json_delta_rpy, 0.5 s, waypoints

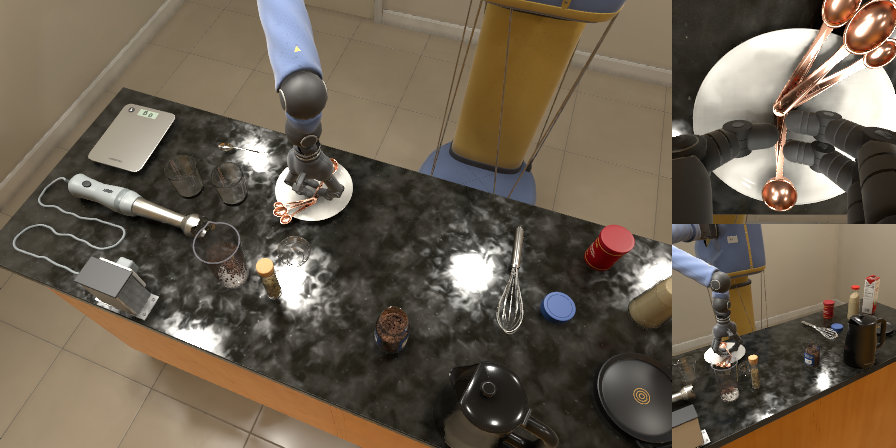R 798 -396 21, -8 -1 -100, -5 -100 1, 4, tips 0 -16 160, 15 10 160, -15 10 160. Camera 1410 -52 1032, -46 -22 -86, -37 93 -4

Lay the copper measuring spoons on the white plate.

{"arm": {"position": {"x": 0.5, "y": 2.4, "z": -1.0}, "rotation": {"roll": 0.0, "pitch": -0.2, "yaw": 0.0}, "grip": 0.00, "thumb": {"thumb_x": 0.0, "thumb_y": 3.6, "thumb_z": -1.9}, "index": {"index_x": 0.0, "index_y": -1.7, "index_z": -1.1}, "middle": {"middle_x": 0.0, "middle_y": -3.7, "middle_z": -2.0}}}
